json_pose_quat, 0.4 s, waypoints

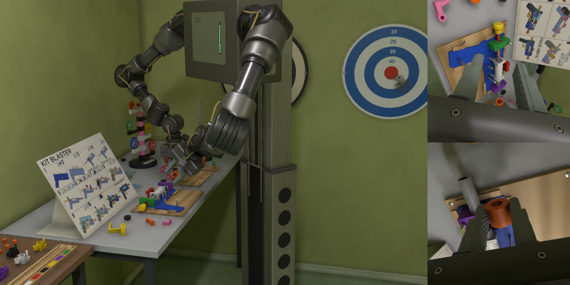R 124 -306 82, -1 1 -100, -65 76 2, 26. L 277 -25 179, 30 -64 -71, 30 -64 71, 37. Base. Camera 992 1447 716, -50 -83 -25, -85 52 -3
{"right": {"position": [0.124, -0.306, 0.082], "rotation": [0.003, 0.348, -0.937, -0.007], "gripper": 0.026}, "left": {"position": [0.277, -0.025, 0.179], "rotation": [0.374, 0.902, 0.200, 0.084], "gripper": 0.037}, "base": [0.000, 0.000, 0.000]}

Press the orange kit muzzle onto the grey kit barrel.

{"right": {"position": [0.123, -0.309, 0.081], "rotation": [0.002, 0.354, -0.935, -0.004], "gripper": 0.017}, "left": {"position": [0.278, -0.024, 0.179], "rotation": [0.374, 0.901, 0.202, 0.083]}}
